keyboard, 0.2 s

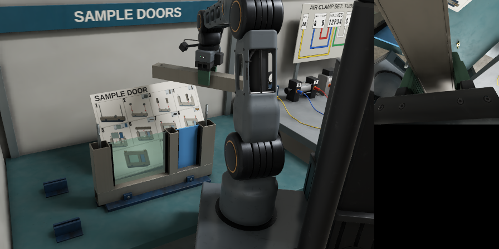R 78 364 1094, 1 100 0, 43 -1 91, 44. Base. Camera 1453, 1 44 90, 100 -3 0

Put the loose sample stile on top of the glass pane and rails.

> a38 r6 s41 q12 x16
